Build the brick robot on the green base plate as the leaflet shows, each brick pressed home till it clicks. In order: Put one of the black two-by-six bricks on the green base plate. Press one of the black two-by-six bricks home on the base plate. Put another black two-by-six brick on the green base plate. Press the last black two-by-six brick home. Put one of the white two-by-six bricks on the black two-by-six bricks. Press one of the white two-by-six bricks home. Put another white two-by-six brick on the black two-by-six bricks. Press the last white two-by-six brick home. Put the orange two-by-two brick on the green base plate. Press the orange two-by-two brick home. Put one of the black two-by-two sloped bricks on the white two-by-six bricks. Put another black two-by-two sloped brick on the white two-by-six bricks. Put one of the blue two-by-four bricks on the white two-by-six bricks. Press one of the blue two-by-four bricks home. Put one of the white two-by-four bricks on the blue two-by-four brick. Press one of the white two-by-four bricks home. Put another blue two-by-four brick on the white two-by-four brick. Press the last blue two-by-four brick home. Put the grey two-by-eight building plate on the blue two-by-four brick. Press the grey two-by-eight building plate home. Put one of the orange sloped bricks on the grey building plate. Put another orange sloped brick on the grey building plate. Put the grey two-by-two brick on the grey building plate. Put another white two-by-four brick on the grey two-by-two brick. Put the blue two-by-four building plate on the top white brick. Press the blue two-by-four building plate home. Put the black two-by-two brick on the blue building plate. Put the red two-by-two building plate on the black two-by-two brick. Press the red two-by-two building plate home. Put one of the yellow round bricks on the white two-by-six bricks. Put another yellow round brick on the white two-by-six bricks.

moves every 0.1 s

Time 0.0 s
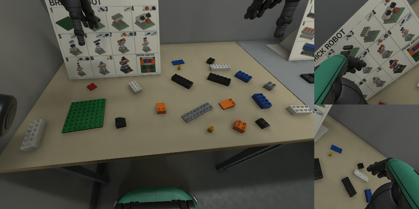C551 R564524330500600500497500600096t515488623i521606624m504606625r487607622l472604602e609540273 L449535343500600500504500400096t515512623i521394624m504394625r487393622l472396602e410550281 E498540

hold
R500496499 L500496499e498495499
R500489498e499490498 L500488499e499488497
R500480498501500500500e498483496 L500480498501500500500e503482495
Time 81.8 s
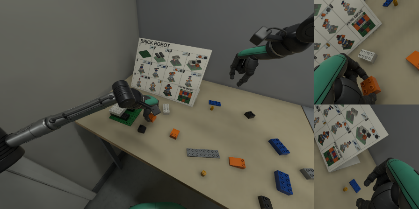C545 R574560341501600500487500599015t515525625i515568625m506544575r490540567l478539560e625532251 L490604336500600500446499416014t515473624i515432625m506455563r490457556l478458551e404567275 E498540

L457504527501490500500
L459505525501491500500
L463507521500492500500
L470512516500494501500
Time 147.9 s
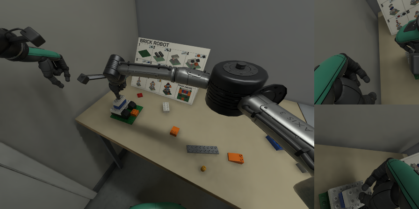C545 R454595358500600500461500592000t515537624i516557625m507543574r490540566l478539559e540539299 L416560337499600501496501400011t515472624i515435625m507457574r490460566l479461560e374536242 E498540

R500505500
R501507500
R500509500
R500511500i500502501
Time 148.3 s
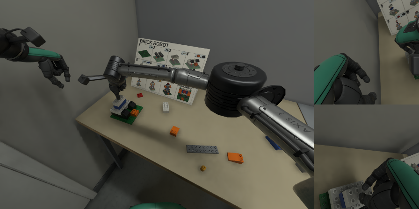C545 R453596359500600501461499592000t515537624i516557625m507543574r490540566l478539560e540540300 L416560338499600501496501400011t515472624i515435625m507457574r490460566l479461560e374536242 E498540

R500513500t500498501
R501516500
R501517500
R501519501t500497501e499513499
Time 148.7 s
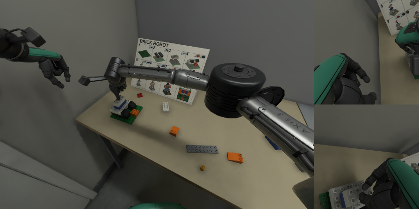C544 R453596359499600501461499592000t515537624i516557625m507543574r490540566l478539560e539540300 L416560338499600501496501400011t515472624i515435625m507457574r490460566l479461560e373536243 E498540

R500520500i499502501e500516498
R499502503500500500500t501496501e500500500 L498502503
R500502502499500499500i499503501
hold
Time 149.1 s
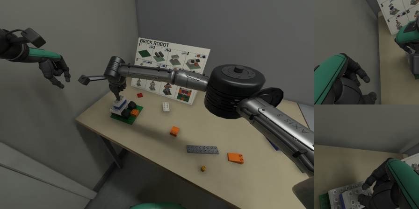C545 R453596359500600500461500592002t515534625i515559626m507543574r490540566l478539560e540541299 L416560337499600501496501400011t515472624i515435625m507457574r490460566l479461560e374536242 E498540

Rt500501500i500500499
Ri500499499
hold
R500502500t500499500 L500500501
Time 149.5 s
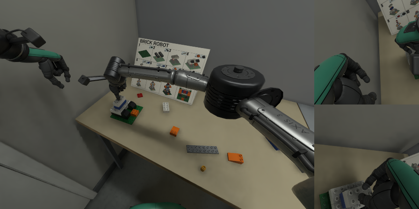C545 R453596359500600500461500592000t515536624i516559625m507543574r490540566l478539560e540541299 L416560338499600501496501400011t515472624i515435625m507457574r490460566l479461560e374536242 E498540

R504496498500499499500t500492500i499506500
R509486496t500484500i499513500
R519482491500496500500t500482500i499518500
R533489485500492500500t500488500i500513500
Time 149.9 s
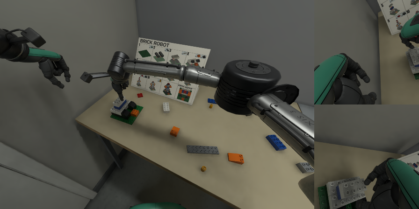C545 R460591356501600501457500590023t515520625i515574625m507543574r490540566l478539560e547539300 L416560338499600501496501400011t515472624i515435625m507457574r490460566l479461560e374536242 E498540

R544496482500490500500i500506500
R549499481499489500500e560498497
R550501481499489500500e558498492
R550502481499489500500e557500486
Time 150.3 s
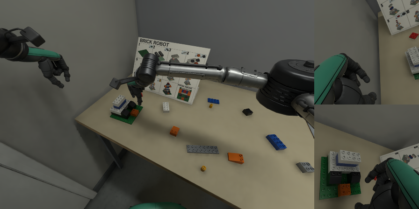C545 R480591347500600502443499582028t515517624i515577625m507543574r490540566l478539560e571538299 L416560337499600501496501400011t515472624i515435625m507457574r490460566l479461560e374536242 E498540

R551503481499489500500e556501481
R552504481499489500500e553501477
R552504482498489500500e548502474
R551503484499489500500e546499470
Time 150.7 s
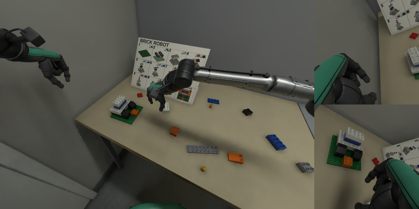C545 R503592339500600501431499572028t515517624i515577625m507543574r490540566l478539560e595539289 L416560337499600501496501400011t515472624i515435625m507457574r490460566l479461560e374536242 E498540

R551504484499489500500
R552504484499489500500
R552504485499489500500
R552505485499489500500
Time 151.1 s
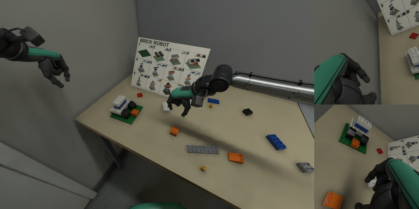C545 R525594332500600501420499560028t515517624i515577625m507543574r490540566l478539560e612539273 L416560337499600501496501400011t515472624i515435625m507457574r490460566l479461560e374536242 E498540

R552505485499489500500
R552505486499489499500
R552505487500489500500
R552505488500489500500
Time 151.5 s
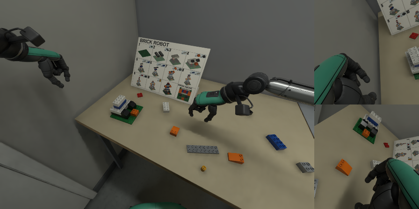C545 R548596326500600501411499546028t515517625i515577625m507543574r490540566l478539560e623538256 L416560337499600501496501400011t515472624i515435625m507457574r490460566l479461560e374536242 E498540

R553505488499489500500
R553505488499489500500
R553505489500490500500
R553506489500490500500
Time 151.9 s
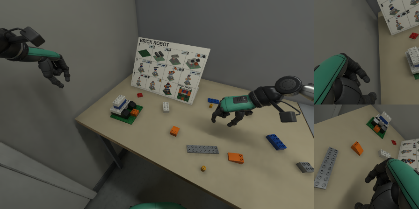C545 R571599321500600501405499531028t515517624i515577625m507543574r490540566l478539560e627537242 L416560337499600501496501400011t515472624i515435625m507457574r490460566l479461560e374536242 E498540

R553506489499489500500
R553506489499489499500
R553507490500489499500
R553507491500489500500
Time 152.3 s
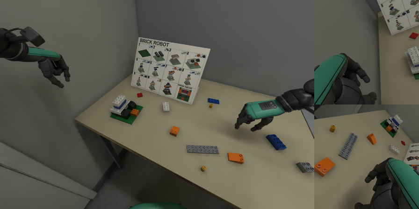C545 R594602316500600501401500515028t515517625i515577625m507543574r490540566l478539560e628535236 L416560337499600501496501400011t515472624i515435625m507457574r490460566l479461560e374536242 E498540

R553507492499490500500
R552508492499490499500
R550509493500489499500
R547509494500490499500
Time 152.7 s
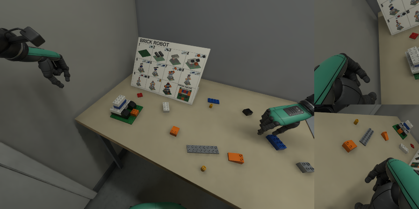C545 R616605312499600501400499499028t515517624i515577625m507543574r490540566l478539560e628536237 L416560337499600501496501400011t515472624i515435625m507457574r490460566l479461560e374536242 E498540

R540511495499491499500
R533514497499493499500
R522511499500496499500
R509505500
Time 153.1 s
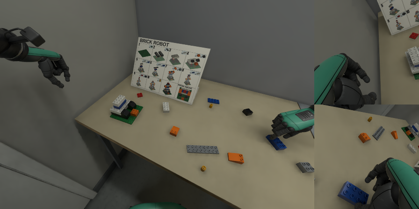C545 R628609311499600501400500491028t515517625i515577625m507543574r490540566l478539560e627538242 L416560337499600501496501400011t515472624i515435625m507457574r490460566l479461560e374536242 E498540

R501501500
hold
hold
R501505499499500500500
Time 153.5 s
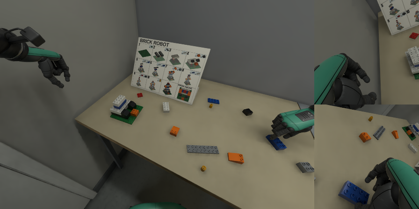C545 R628610311500600501400500491028t515517625i515577625m507543574r490540566l478539560e627538243 L416560337499600501496501400011t515472624i515435625m507457574r490460566l479461560e374536242 E498540

R502512497
R502516496499499500500
R501515498
R500509500
